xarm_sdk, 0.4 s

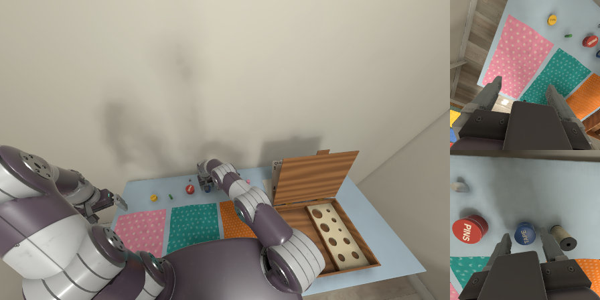R 545 38 43, 1 0 -100, 22 -98 0, 62. L 308 406 333, 1 0 -100, 34 -94 0, 94. Base. Camera 23 -9 932, 68 -9 -72, -14 -99 0
right.set_servo_cartesian([545.3, 37.6, 43.2, 179.9, -0.8, 12.7])
right.set_gripper_position(561)
left.set_servo_cartesian([307.8, 406.2, 333.0, -180.0, -0.3, 19.8])
left.set_gripper_position(850)
base.move(0.0, 0.0, 0.0)

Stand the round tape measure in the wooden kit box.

right.set_servo_cartesian([544.5, 37.7, 26.7, 179.7, -1.2, 12.7])
right.set_gripper_position(524)
left.set_servo_cartesian([307.6, 406.3, 333.0, -179.9, -0.3, 19.8])
base.move(0.1, 0.2, 0.0)
